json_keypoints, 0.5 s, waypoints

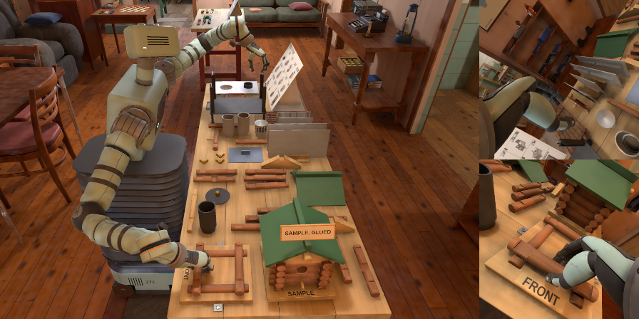R 328 -589 38, -6 30 -95, 100 1 -6, 20, tips 12 23 104, 18 55 105, 3 55 105. L 531 228 331, 0 0 -100, -96 26 0, 33, tips 13 -17 105, 18 -62 105, 4 -62 105. Base. Camera 446 -1180 836, 0 82 -58, 100 0 0
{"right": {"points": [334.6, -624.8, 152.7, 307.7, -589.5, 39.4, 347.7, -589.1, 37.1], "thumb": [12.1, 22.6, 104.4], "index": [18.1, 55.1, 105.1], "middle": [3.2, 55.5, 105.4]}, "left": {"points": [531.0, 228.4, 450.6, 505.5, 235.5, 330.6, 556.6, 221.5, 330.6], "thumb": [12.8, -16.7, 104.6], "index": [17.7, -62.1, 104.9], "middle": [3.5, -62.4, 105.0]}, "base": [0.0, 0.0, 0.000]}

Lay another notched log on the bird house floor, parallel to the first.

{"right": {"points": [334.6, -625.2, 146.9, 315.5, -589.4, 33.3, 340.1, -589.2, 31.9], "thumb": [14.4, 37.9, 100.2], "index": [17.5, 45.3, 101.9], "middle": [3.5, 50.5, 103.3]}, "left": {"points": [531.0, 229.1, 450.5, 505.2, 236.1, 330.5, 556.8, 222.1, 330.5], "thumb": [12.4, -16.1, 103.8], "index": [17.7, -62.3, 104.8], "middle": [3.6, -62.6, 105.0]}, "base": [0.0, -0.1, 0.000]}
